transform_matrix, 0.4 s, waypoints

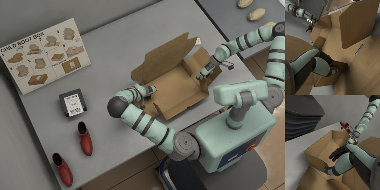R 384 -156 124, 0 0 -100, -2 100 0, 28, tips 13 19 105, 18 59 106, 3 60 105. L 475 135 49, 26 1 -97, -2 100 0, 0, tips 13 -34 104, 18 -44 105, 3 -43 105. Base. Camera -154 592 1696, 35 -23 -91, -49 -87 3
right matrix: -1.000 -0.023 -0.005 0.384 -0.023 1.000 -0.001 -0.156 0.005 -0.001 -1.000 0.124; gripper: 0.028; thumb: 0.013 0.019 0.105; index: 0.018 0.059 0.106; middle: 0.003 0.060 0.105
left matrix: -0.967 -0.018 0.255 0.475 -0.017 1.000 0.008 0.135 -0.255 0.004 -0.967 0.049; gripper: 0.000; thumb: 0.013 -0.034 0.104; index: 0.018 -0.044 0.105; middle: 0.003 -0.043 0.105
base: 0.000 0.000 0.000

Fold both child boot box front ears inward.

right matrix: -0.999 -0.048 -0.007 0.386 -0.048 0.999 -0.002 -0.158 0.008 -0.001 -1.000 0.092; gripper: 0.013; thumb: 0.013 0.030 0.103; index: 0.018 0.049 0.104; middle: 0.003 0.054 0.104
left matrix: -0.968 -0.017 0.250 0.475 -0.015 1.000 0.009 0.135 -0.250 0.005 -0.968 0.044; thumb: 0.018 -0.055 0.094; index: 0.016 -0.030 0.098; middle: 0.004 -0.037 0.102
